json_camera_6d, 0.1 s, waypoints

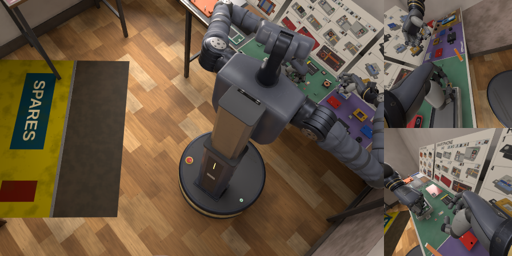R 642 -197 1466, -77 5 64, 27 -88 39, 10, tips 17 29 106, 18 65 108, 7 43 74, -10 40 66, -21 39 59. L 477 -224 1545, -11 51 86, -90 -41 13, 2, tips 18 -34 106, 19 -57 108, 7 -44 66, -10 -41 59, -21 -41 54. Base. Camera 2164, 4 -40 -92
{"right": {"position": [0.642, -0.197, 1.466], "rotation": [-0.579, -0.472, -0.664, 0.268, -0.880, 0.392], "gripper": 0.010, "thumb": [0.017, 0.029, 0.106], "index": [0.018, 0.065, 0.108], "middle": [0.007, 0.043, 0.074], "ring": [-0.010, 0.040, 0.066], "little": [-0.021, 0.039, 0.059]}, "left": {"position": [0.477, -0.224, 1.545], "rotation": [-0.417, 0.759, -0.499, -0.903, -0.410, 0.130], "gripper": 0.002, "thumb": [0.018, -0.034, 0.106], "index": [0.019, -0.057, 0.108], "middle": [0.007, -0.044, 0.066], "ring": [-0.010, -0.041, 0.059], "little": [-0.021, -0.041, 0.054]}, "base": [0.000, 0.000, 0.000]}

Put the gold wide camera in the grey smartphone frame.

{"right": {"position": [0.642, -0.197, 1.466], "rotation": [-0.585, -0.469, -0.661, 0.263, -0.881, 0.392], "gripper": 0.010, "thumb": [0.017, 0.030, 0.106], "index": [0.017, 0.065, 0.108], "middle": [0.007, 0.044, 0.073], "ring": [-0.010, 0.040, 0.065], "little": [-0.022, 0.040, 0.058]}, "left": {"position": [0.447, -0.305, 1.578], "rotation": [-0.609, 0.644, -0.462, -0.779, -0.595, 0.198], "gripper": 0.000, "thumb": [0.018, -0.038, 0.104], "index": [0.019, -0.053, 0.106], "middle": [0.007, -0.044, 0.066], "ring": [-0.010, -0.041, 0.060], "little": [-0.021, -0.040, 0.054]}, "base": [0.000, 0.000, -0.001]}
